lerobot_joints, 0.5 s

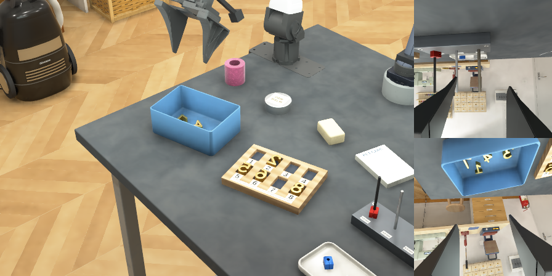R joints 4 -14 113 39 86 -5, 399 -269 170, 66 12 -74, -19 98 -1, 75. L joints -2 -40 157 2 81 -19, 348 295 94, 87 -13 -48, 26 94 21, 75. Camera 1136 585 797, -54 -59 -60, -72 69 -4
{"right_j1.pos": 3.8, "right_j2.pos": -13.6, "right_j3.pos": 112.8, "right_j4.pos": 38.8, "right_j5.pos": 85.7, "right_j6.pos": -5.5, "right_grip.pos": 100, "left_j1.pos": -1.7, "left_j2.pos": -40.3, "left_j3.pos": 157.2, "left_j4.pos": 2.3, "left_j5.pos": 80.8, "left_j6.pos": -18.9, "left_grip.pos": 100}

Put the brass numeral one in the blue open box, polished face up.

{"right_j1.pos": 3.8, "right_j2.pos": -13.8, "right_j3.pos": 112.8, "right_j4.pos": 42.5, "right_j5.pos": 85.7, "right_j6.pos": -5.5, "right_grip.pos": 100, "left_j1.pos": -1.7, "left_j2.pos": -40.3, "left_j3.pos": 157.2, "left_j4.pos": 2.3, "left_j5.pos": 80.8, "left_j6.pos": -18.9, "left_grip.pos": 100}
